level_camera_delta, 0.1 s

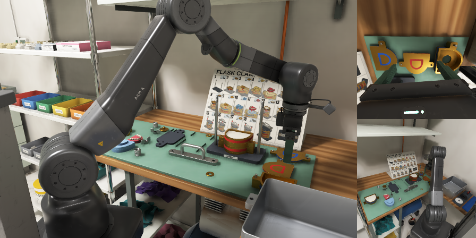R 329 356 717, -1 100 0, -42 0 -91, 110. Base. Camera 448, -1 33 94, 100 2 0

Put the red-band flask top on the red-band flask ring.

R500520499499511499500 B500500500
